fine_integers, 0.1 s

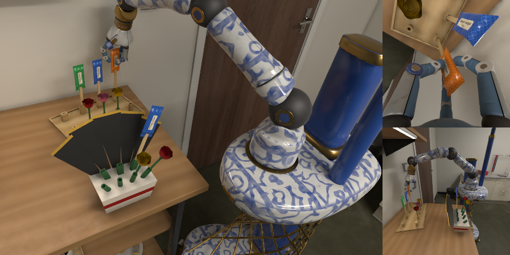R 343 -599 195, 12 -23 -97, 28 -93 26, 21, tips 0 -11 146, 20 12 146, -19 11 146. Base. Camera 663 442 762, -44 -65 -62, -87 47 12
34349,-59900,19539,28576,4301,1224,2085,0,-1080,14590,1961,1159,14614,-1882,1081,14610,0,0,0

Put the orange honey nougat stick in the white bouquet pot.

34207,-58948,22858,28565,4261,1062,587,0,-323,14238,923,582,14154,-808,481,14130,23,7,0
